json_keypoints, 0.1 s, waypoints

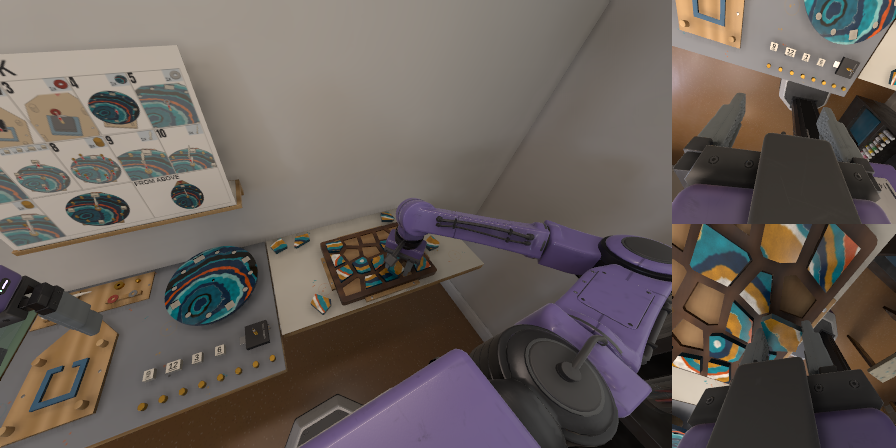R 375 -358 62, 0 0 -100, -81 -59 0, 44. L 373 276 312, 0 0 -100, 0 -100 0, 94. Base. Camera 122 -35 632, 62 -30 -72, -43 -90 0
{"right": {"points": [375.1, -358.2, 182.4, 401.4, -339.1, 62.5, 349.4, -376.9, 62.3]}, "left": {"points": [372.7, 275.6, 432.3, 372.8, 218.5, 312.3, 372.8, 332.5, 312.2]}, "base": [0.0, 0.0, 0.000]}

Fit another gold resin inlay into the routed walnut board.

{"right": {"points": [371.8, -395.7, 174.1, 398.5, -387.0, 54.2, 345.7, -403.7, 54.0]}, "left": {"points": [372.3, 275.5, 432.3, 372.4, 218.6, 312.3, 372.4, 332.6, 312.3]}, "base": [0.0, 0.0, 0.001]}
